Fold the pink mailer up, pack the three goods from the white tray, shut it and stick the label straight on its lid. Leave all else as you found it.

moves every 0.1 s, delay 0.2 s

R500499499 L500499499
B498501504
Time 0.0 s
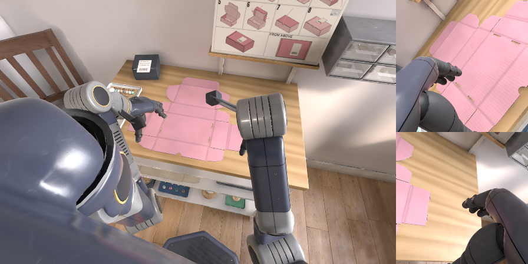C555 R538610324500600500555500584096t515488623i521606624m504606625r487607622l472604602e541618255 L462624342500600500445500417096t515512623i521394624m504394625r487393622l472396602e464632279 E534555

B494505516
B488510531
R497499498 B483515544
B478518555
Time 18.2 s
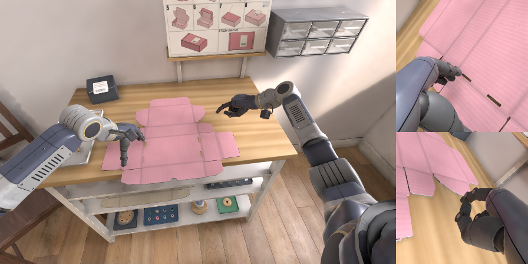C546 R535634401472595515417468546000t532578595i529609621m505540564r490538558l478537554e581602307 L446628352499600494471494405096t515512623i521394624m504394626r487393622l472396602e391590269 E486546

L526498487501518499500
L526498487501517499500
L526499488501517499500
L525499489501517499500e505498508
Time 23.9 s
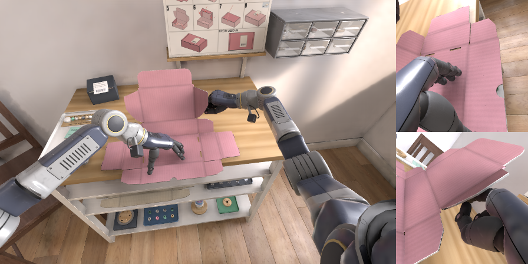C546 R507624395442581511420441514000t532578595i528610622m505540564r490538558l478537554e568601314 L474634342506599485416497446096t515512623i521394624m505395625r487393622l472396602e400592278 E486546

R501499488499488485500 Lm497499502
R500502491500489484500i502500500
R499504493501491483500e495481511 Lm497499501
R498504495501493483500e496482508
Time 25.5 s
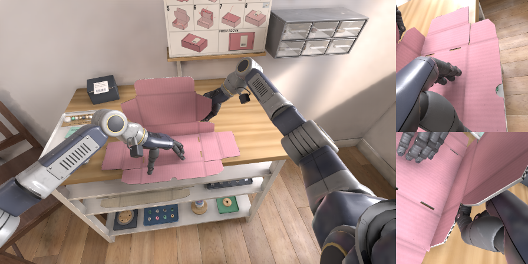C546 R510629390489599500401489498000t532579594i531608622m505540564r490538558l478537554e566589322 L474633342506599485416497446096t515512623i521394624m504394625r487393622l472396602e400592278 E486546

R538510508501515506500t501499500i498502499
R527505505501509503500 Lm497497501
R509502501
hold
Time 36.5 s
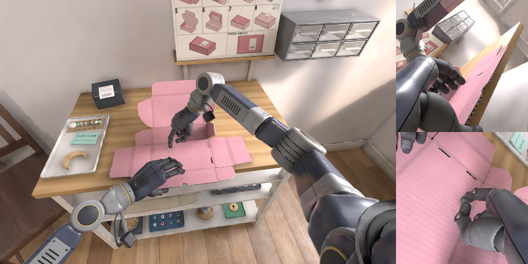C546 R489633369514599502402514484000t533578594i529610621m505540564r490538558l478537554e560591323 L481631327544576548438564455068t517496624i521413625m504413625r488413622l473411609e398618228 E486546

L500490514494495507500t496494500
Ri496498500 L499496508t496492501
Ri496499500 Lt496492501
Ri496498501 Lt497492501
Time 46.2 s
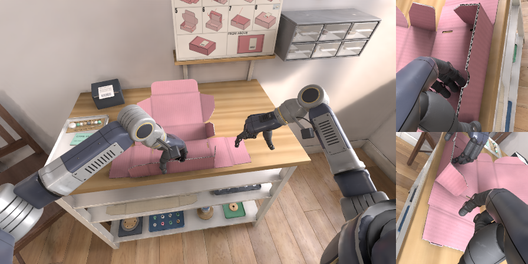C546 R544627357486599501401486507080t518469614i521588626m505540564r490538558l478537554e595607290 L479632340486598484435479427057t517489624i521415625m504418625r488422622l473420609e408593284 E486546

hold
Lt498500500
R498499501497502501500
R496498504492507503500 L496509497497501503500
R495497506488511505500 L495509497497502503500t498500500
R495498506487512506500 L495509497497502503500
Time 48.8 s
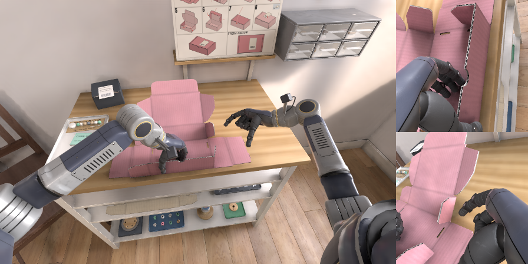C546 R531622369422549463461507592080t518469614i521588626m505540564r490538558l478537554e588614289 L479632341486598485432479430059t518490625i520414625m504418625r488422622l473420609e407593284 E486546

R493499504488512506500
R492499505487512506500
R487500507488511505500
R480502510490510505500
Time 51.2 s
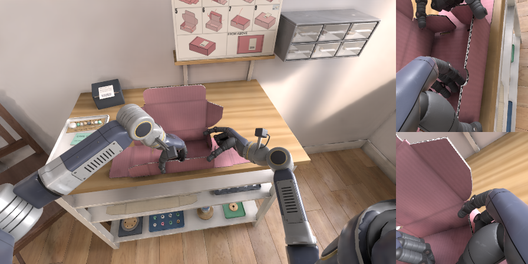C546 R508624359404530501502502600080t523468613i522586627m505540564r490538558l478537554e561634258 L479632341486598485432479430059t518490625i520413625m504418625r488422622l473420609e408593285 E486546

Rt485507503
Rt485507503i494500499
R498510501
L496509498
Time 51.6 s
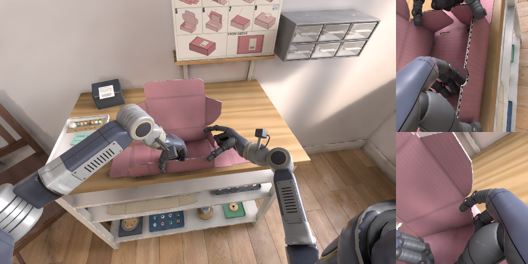C546 R508624359405530501502502600084t522469614i524596624m505540564r490538558l478537554e561634258 L479632341486598485432479430059t517490625i520413625m504418625r488422622l473420609e408593285 E486546

R498512501498500499500 L496506497497499503500
R497513500496500499500t488500500 L495502495497497503500
Rt488501500 L496495494
Rt488502500 L498485494t500503500i501500500m500495500r500491500l500491500
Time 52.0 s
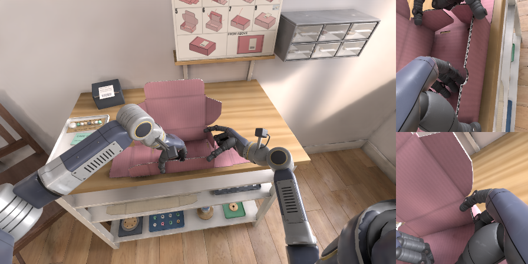C546 R508624358405530500501503600083t521470615i524596624m505540564r490538558l478537554e561634258 L478632341485598484433478429059t516490624i521412625m504418625r488422622l473420609e408593285 E486546

Rt486501499 L499470497i500498500e498482508
R498513500t484503500 L497461498
Rt483504500 L483468492501504498500i500499500
L468482484503508495500
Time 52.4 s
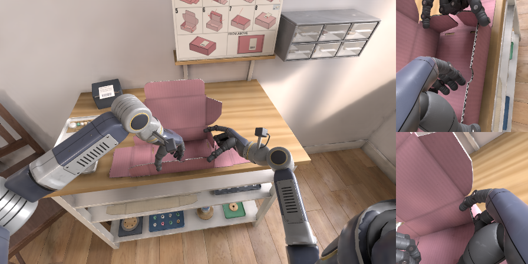C546 R508624358405530500502504600085t520468614i525596624m505540564r490538558l478537554e562634258 L477622338484597483435476428063t515492624i521414625m504414625r488414622l473411609e407589286 E486546

L459493480504509494500
L457499479504510494500e468517456
L457501479504510494500e473517453
L457501479505510494500e479519451
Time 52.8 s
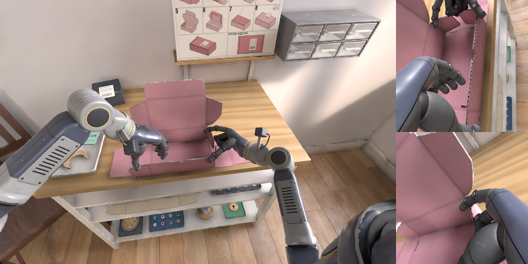C546 R509624358405530500502505600087t518467612i525596624m505540564r490538558l478537554e562634258 L463615331489599490425485435064t515493624i521414625m504413625r488413622l473411609e397590277 E486546

L456501479505510494500e485518452
L459502481504510494500e491515458
L476502489
L493501498500502499500
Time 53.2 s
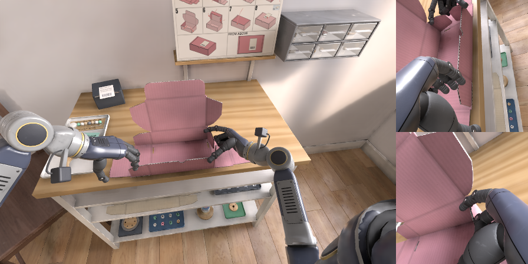C546 R509624358405530500502505600086t518467612i525596624m505540564r490538558l478537554e562634258 L444615322498600499415498447064t515493624i521414625m504413625r488413622l473411609e388598255 E486546

hold
hold
hold
hold
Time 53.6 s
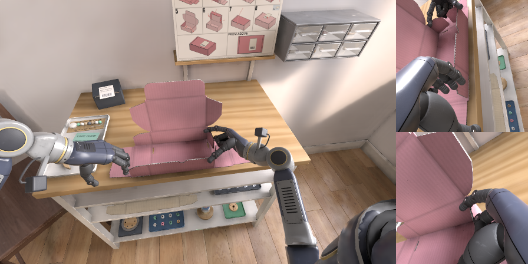C546 R508625358405530500502505600087t518467612i525596624m505540564r490538558l478537554e561634258 L440616320501600501413501450064t515493624i521414625m504413625r488413622l473411609e387601249 E486546

L501501502
L501502503
hold
hold
hold
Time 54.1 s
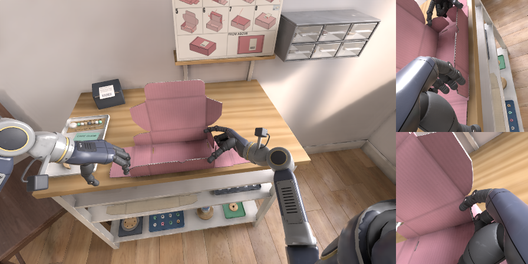C546 R509625358405530500502505600087t518467612i525596624m505540564r490538558l478537554e561634258 L440616320500600500413500450064t515493624i521414625m504413625r488413622l473411609e387600249 E486546

Lt508496501i500494499m500499501
Lt536477497i502477495m500485502r499494500l499499499
Lt553452483i503462487m500463497r498478498l497494498
Lt545432465i505455477m500444483r496457488l492480489
Lt509427454i504467478m500457481r496453479l489468478
Lt488448465i502484486m500473481r497468480l491473479
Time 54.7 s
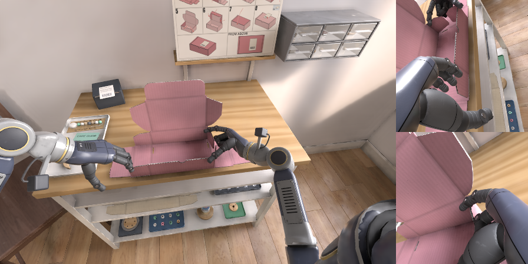C546 R509625358405530500502505600087t518467612i525596624m505540564r490538558l478537554e561634258 L440616320500600500413500450062t561461617i523383617m504386626r486398621l471408608e387601249 E486546

Lt489476482i501494493l494482482
Lt492493497i501499499m500497498
Lt493503506i501508508m500534520r501514511l499499498
Lt489512514i502516515m501589513r504565520l503530518
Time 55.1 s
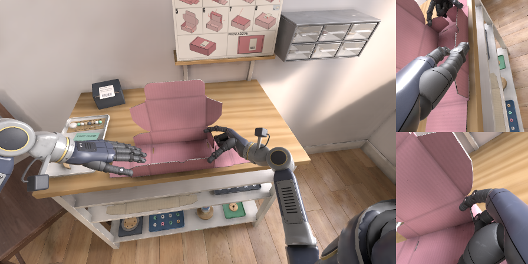C546 R509625358405530500502505600087t518467612i525596624m505540564r490538558l478537554e561634258 L440616320500600500413500450031t562400576i526359599m504349605r483358601l461379588e387601249 E486546

Lt481518516i502528520m501605468r507600489l512572509
Lt476516512m501571439r506584446l517581473
Ll512552452
Ll507513460
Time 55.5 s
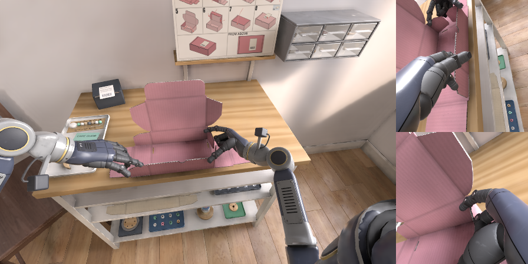C546 R509625358405530500502505600087t518467612i525596624m505540564r490538558l478537554e561634258 L440616320500600500413500450000t555413590i529375613m505437616r486424619l466412605e387600249 E486546

Li500503501m500499495
Rt488504501i496497502 Lt500508498r500499496l501499495
Rt489507503i496488501 Lt500506501
Rt489510505 Lt499503500l500500499
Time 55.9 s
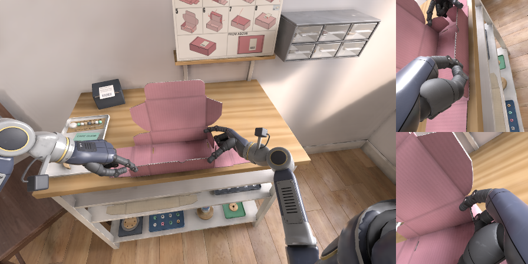C546 R509625358405530500502505600087t518467612i525596624m505540564r490538558l478537554e561634258 L440616320500600500413500450000t534416594i529388621m505460565r490464562l478463556e387601249 E486546

Rt488512506
Rt487513506i496496500
Rt485512505i496496500
Rt484509503i496494500
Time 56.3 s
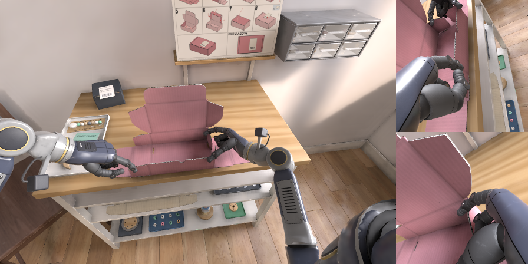C546 R509625358405530500502506600078t521469614i525585625m505540564r490538558l478537554e561634258 L440616320500600500413500450000t533422594i529390621m505460564r490463559l478463554e387600249 E486546

hold
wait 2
Rt496498498i499500500
Rt499497498i501509500
Rt499498499i500513499
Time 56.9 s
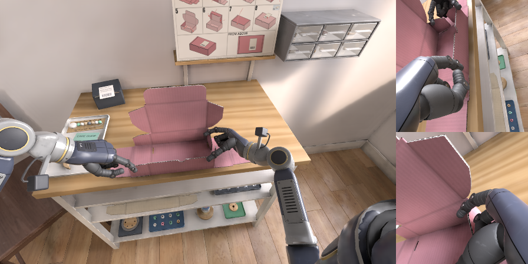C546 R509625358405530500502506600075t520472616i524582625m505540564r490538558l478537554e562634258 L440616320500600500413500450000t533422594i529390621m505460564r490463559l478463554e387600249 E486546

Rt498502501i497514499
Rt495502501i494510499
Rt492502501i493500500
Rt489504502i493494501
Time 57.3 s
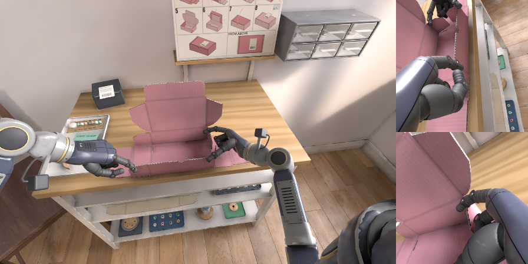C546 R509625358405530500502505600084t526468614i529594624m505540564r490538558l478537554e561634258 L440616320500600500413500450000t533422594i529390621m505460564r490463559l478463554e387600249 E486546

hold
hold
hold
hold
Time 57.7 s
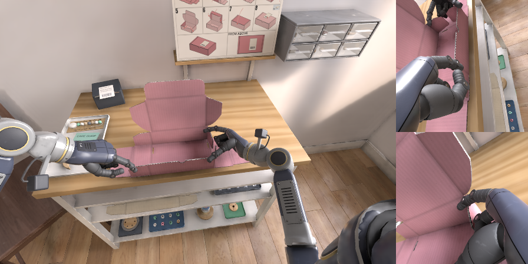C546 R509625358405530500502504600086t525466612i529595624m505540564r490538558l478537554e561634258 L440616320500600500413500450000t533422594i529390621m505460564r490463559l478463554e387600249 E486546

R498509500 L497512505500503500500
R498509499 L494524510500507500500
R498510499 L493528511499508500500
L493526512500507500500
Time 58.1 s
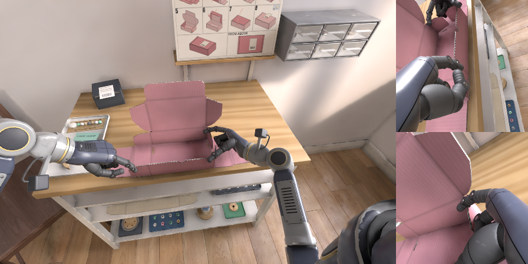C546 R508625358405530500502505600085t524467612i528593625m505540564r490538558l478537554e561635258 L439620322500600500412500453000t533422594i529390621m505460564r490463559l478463554e388602249 E486546

Rt489505503 L491515519501504500500
Rt487507504 L491504527500502501500
Rt484510505 L498499531e501485526
Rt482512505 L507499531i499500500e504487526
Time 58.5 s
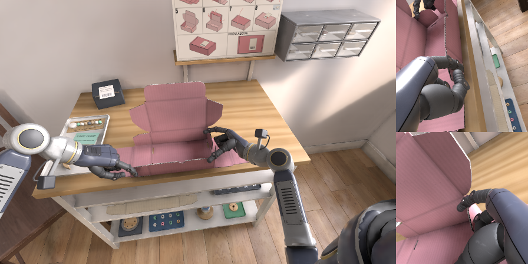C546 R509625357405530500502505600085t524467613i528593625m505540564r490538558l478537554e561635257 L436628327501600500408501461000t533422594i529390621m505460564r490463559l478463554e390603252 E486546

Rt482511504i494498500 L517499527e508491525
Rt482510503 L525499522i498499500e510494522
L530499513e510498516
L531500503e508502509
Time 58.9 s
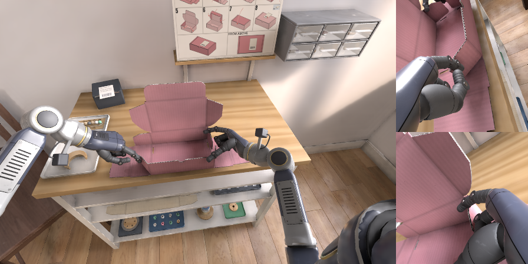C546 R509625357405530500502506600080t522471615i527593625m505540564r490538558l478537554e561634258 L438628340500600499408500462000t533422594i529391622m505460564r490463559l478463554e392597264 E486546

L527501495e505504503
L521501491i500498499
L514500492
L508500493i501498499
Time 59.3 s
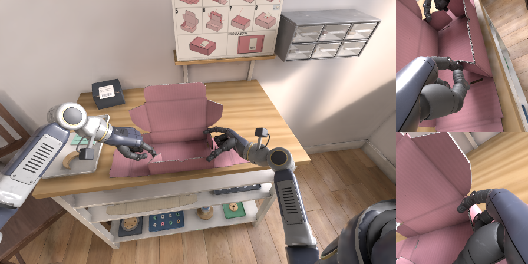C546 R509625357405530500502506600079t521472616i526592625m505540564r490538558l478537554e561634258 L451628342500600500408499461000t533422594i528391622m505460564r490463559l478463554e395597269 E486546

L503501496
L499501501
L488500508i501500500
L476499513i501500500
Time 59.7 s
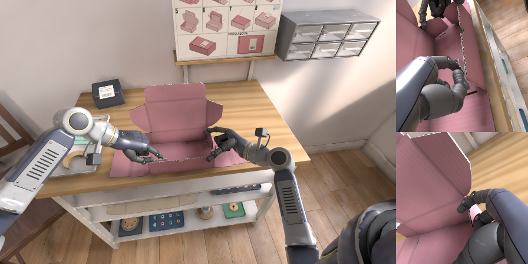C546 R509625357405530500502506600078t521473616i526592625m505540564r490538558l478537554e561634258 L455628340500600500408500461000t533422594i528389621m505460564r490463559l478463554e395599268 E486546

L466500507
L461500498500498500500i501501500
L463498498500492500500i500501500e487499483
L468497504500485500500e489497486
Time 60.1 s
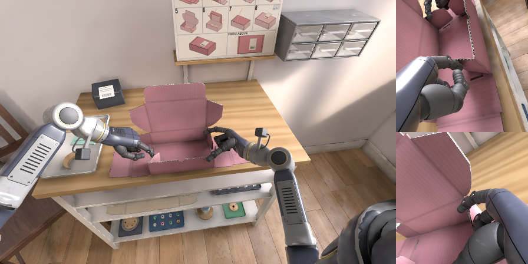C546 R508625357405530500502506600078t521473616i526591625m505540564r490538558l478537554e561634258 L445628343500600500408500461000t533422594i529389621m505460564r490463559l478463554e394598267 E486546

L472497515500482500500
L476497525500482500500
L481499537500484500500
L489502544500486501500
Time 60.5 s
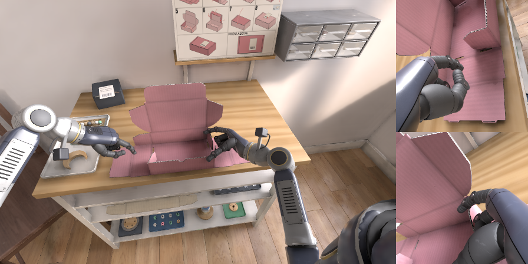C546 R509625358405530500502506600078t521473616i526591625m505540564r490538558l478537554e561634258 L430627345500600500417500444000t533422594i529390621m505460564r490463559l478463554e390597262 E486546

L512505537500489501500e512490525
L530507522500493501500e511497517
L523505499e503505500
L509501480e493510483
